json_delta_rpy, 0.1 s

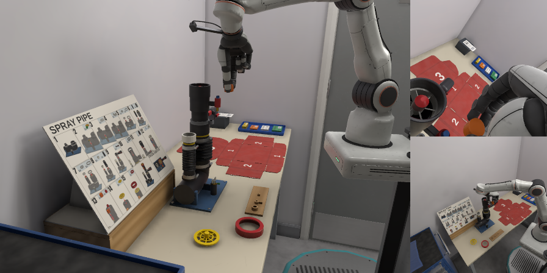R 577 69 400, -4 -6 -100, -6 -100 7, 20, tips 22 45 176, 33 86 178, 9 87 177, -14 61 80, -31 59 72. Base. Camera 526 1194 586, 11 -94 -32, -99 -12 1

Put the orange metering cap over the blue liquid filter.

{"arm": {"position": {"x": 9.9, "y": 4.2, "z": -0.3}, "rotation": {"roll": 0.0, "pitch": -0.1, "yaw": -0.6}, "grip": 0.04}}
